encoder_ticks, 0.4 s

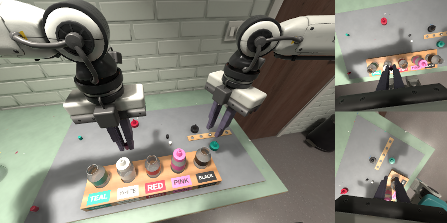R joints 123 52 -112 119 -68 83 -48, 378 -207 167, -2 5 -100, -94 -34 0, 25. L joints 116 25 -97 113 -67 86 -95, 355 60 190, 0 1 -100, 0 -100 -1, 12. Torso joints 334. Base. Camera 151 -15 489, 71 -13 -69, -18 -98 0
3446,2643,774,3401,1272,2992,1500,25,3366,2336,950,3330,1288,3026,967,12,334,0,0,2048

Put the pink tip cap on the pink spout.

3361,2630,704,3267,1176,2936,1374,25,3389,2136,977,3200,1334,3011,1035,0,334,0,0,2048
